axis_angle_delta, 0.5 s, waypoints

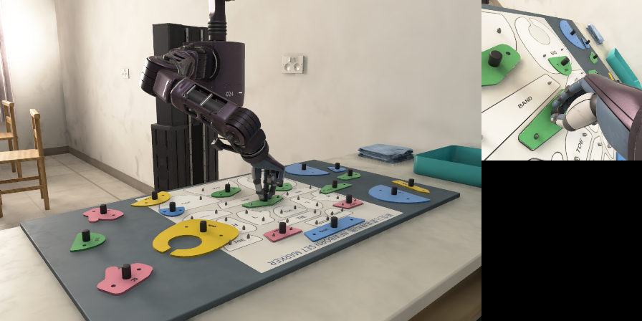R 464 -342 32, 4 -1 -100, 5 100 -1, 8, tips 12 29 104, 20 49 105, 5 49 105, -8 34 51, -18 34 46. Base. Camera 954 -1123 333, -57 79 -23, 81 58 0

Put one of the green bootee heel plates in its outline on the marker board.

position: -0.1 0.0 0.2; rotation: 0.05 0.93 0.37 0.3; gripper: 2.0; thumb: 0.0 -0.7 0.0; index: 0.0 0.7 0.0; middle: 0.0 0.7 0.0; ring: 0.0 -0.1 0.1; little: 0.0 0.0 0.0
base: 0.0 0.0 0.0
